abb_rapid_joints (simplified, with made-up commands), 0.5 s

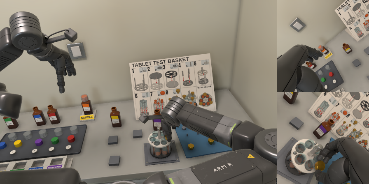R joints 101 75 -106 117 63 -55 45, 462 -332 110, -1 -1 -100, 100 9 -1, 20, tips 15 29 123, 24 64 125, 6 65 125, -9 41 57, -22 40 52. L joints 112 12 -64 92 74 -112 74, 437 -13 407, 0 0 -100, -100 0 0, 96, tips 15 12 123, 21 -106 124, 4 -106 125, -13 -107 122, -28 -104 102. Torso joints 304. Base. Camera -198 -300 721, 85 8 -51, 2 -99 -11
T_ROB_R: MoveAbsJ [100.9,75.3,-105.6,116.7,63.0,-55.0,45.4], v10, fine, tool0;
T_ROB_R: g_MoveTo 20.4;
T_ROB_R: Set_thumb [14.9,28.9,123.4];
T_ROB_R: Set_index [24.3,64.2,125.0];
T_ROB_R: Set_middle [6.2,64.5,124.6];
T_ROB_R: Set_ring [-9.1,41.4,56.7];
T_ROB_R: Set_little [-21.8,40.5,51.7];
T_ROB_L: MoveAbsJ [112.4,11.6,-64.1,92.3,73.6,-112.1,74.1], v10, fine, tool0;
T_ROB_L: g_MoveTo 96.0;
T_ROB_L: Set_thumb [15.1,12.0,123.1];
T_ROB_L: Set_index [21.1,-105.6,124.2];
T_ROB_L: Set_middle [4.0,-106.2,125.3];
T_ROB_L: Set_ring [-12.5,-106.9,121.5];
T_ROB_L: Set_little [-28.1,-104.4,102.2];
Set_torso [304.5];
Set_base [0.0,0.0,0.0];

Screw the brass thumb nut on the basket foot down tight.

T_ROB_R: MoveAbsJ [100.7,76.6,-105.4,114.0,71.9,-49.3,28.7], v30, fine, tool0;
T_ROB_R: g_MoveTo 21.8;
T_ROB_R: Set_thumb [14.9,26.4,124.4];
T_ROB_R: Set_index [23.3,64.9,125.9];
T_ROB_R: Set_middle [6.2,65.4,125.6];
T_ROB_R: Set_ring [-10.1,40.4,65.7];
T_ROB_R: Set_little [-20.8,39.5,59.7];
